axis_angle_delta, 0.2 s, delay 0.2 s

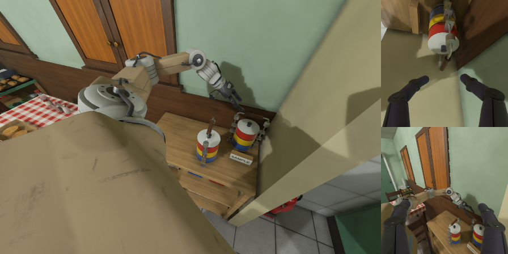R 277 20 1482, 5 99 -10, 99 -6 -12, 126, tips 0 -74 146, 0 74 147. L 529 403 1092, 61 -45 -66, 60 80 1, 59, tips 0 38 146, 0 -38 146. Base. Head 60 47. Camera 56 71 1487, 34 59 -73, 87 -50 0

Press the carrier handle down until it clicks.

right position: 0.1 0.0 0.0
left position: -0.5 0.5 0.6; rotation: -0.51 0.40 -0.76 0.4; gripper: 6.0; thumb: 0.0 0.0 0.0; index: 0.0 0.0 0.0
base: 0.0 0.0 0.0
head: -0.2 -0.1
